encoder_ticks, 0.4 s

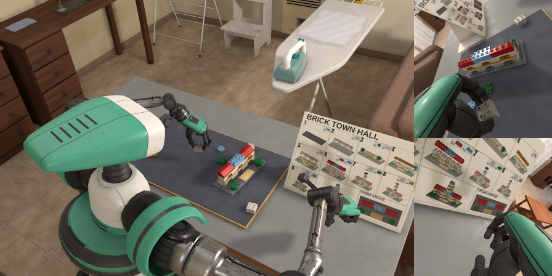R joints 70 71 -68 103 53 -61 51, 564 -353 102, 1 1 -100, 98 -22 1, 19, tips 17 23 106, 17 70 108, 6 43 74, -10 40 66, -21 39 60. L joints 73 72 -73 104 99 -53 -30, 495 254 92, -1 1 -100, -57 82 1, 26, tips 15 -26 124, 24 -67 126, 6 -67 126, -10 -41 57, -22 -41 51. Torso joints 241. Base. Camera -217 -744 1148, 46 61 -64, 75 -65 -8
2848,2854,1270,3217,2652,1349,2625,19,17,23,106,17,70,108,6,43,74,-10,40,66,-21,39,60,2878,2873,1214,3235,3176,1448,1702,26,15,-26,124,24,-67,126,6,-67,126,-10,-41,57,-22,-41,51,241,0,0,2048

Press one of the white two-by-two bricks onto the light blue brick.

2847,2854,1270,3217,2652,1350,2625,19,18,23,107,17,71,108,6,43,75,-10,40,67,-21,39,60,2953,2757,1160,3331,2773,1401,2391,12,16,-44,119,23,-57,123,6,-57,122,-10,-43,56,-22,-42,51,241,0,0,2048
